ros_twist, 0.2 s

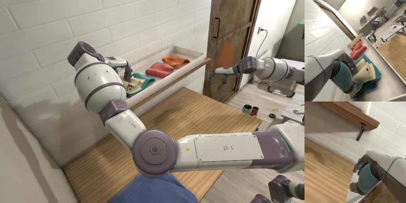R 717 -116 153, 24 16 -96, 95 18 26, 38, tips 21 29 153, 30 87 155, 5 87 154. L 769 523 427, 22 -15 -96, -28 94 -21, 37, tips 21 -29 153, 30 -87 154, 6 -87 155. Base. Camera 49 749 844, 70 -36 -61, -53 -84 -11

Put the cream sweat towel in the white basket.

right_twist: {linear: {x: 0.000, y: 0.000, z: 0.000}, angular: {x: 0.00, y: 0.00, z: 0.00}}
right_gripper: {position: 0.038}
right_thumb: {thumb_x: 0.000, thumb_y: 0.000, thumb_z: 0.000}
right_index: {index_x: 0.000, index_y: 0.000, index_z: 0.000}
right_middle: {middle_x: 0.000, middle_y: 0.000, middle_z: 0.000}
left_twist: {linear: {x: 0.000, y: 0.000, z: 0.000}, angular: {x: 0.00, y: 0.00, z: 0.00}}
left_gripper: {position: 0.045}
left_thumb: {thumb_x: 0.000, thumb_y: 0.000, thumb_z: 0.000}
left_index: {index_x: 0.000, index_y: 0.000, index_z: 0.000}
left_middle: {middle_x: 0.000, middle_y: 0.000, middle_z: 0.000}
cmd_vel: {linear: {x: 0.000, y: 0.000}, angular: {z: 0.00}}
